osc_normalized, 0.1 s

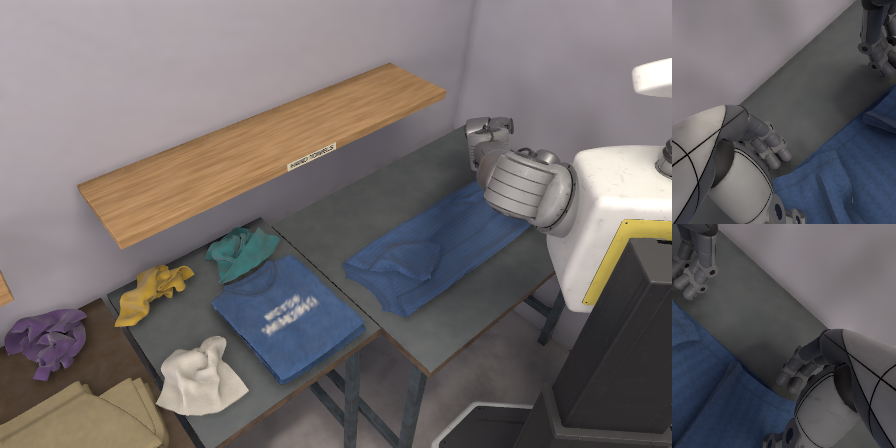R 663 -35 37, -6 5 -100, 78 -62 -8, 54, tips 13 16 134, 25 85 135, 7 86 135, -12 86 131. L 800 91 36, -5 7 -100, -60 80 9, 54, tips 13 -16 134, 25 -86 135, 7 -86 135, -11 -86 131. Base. Camera -689 521 1139, 74 5 -67, 7 -100 0

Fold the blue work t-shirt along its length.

[0.000, -0.002, -0.015, 0.000, 0.000, 0.000, -0.04, 0.000, 0.000, 0.000, 0.000, 0.000, 0.000, 0.000, 0.000, 0.000, 0.000, 0.000, 0.000, -0.001, 0.001, -0.014, 0.000, 0.000, 0.000, -0.04, 0.000, 0.000, 0.000, 0.000, 0.000, 0.000, 0.000, 0.000, 0.000, 0.000, 0.000, 0.000, 0.000, 0.000, 0.000]
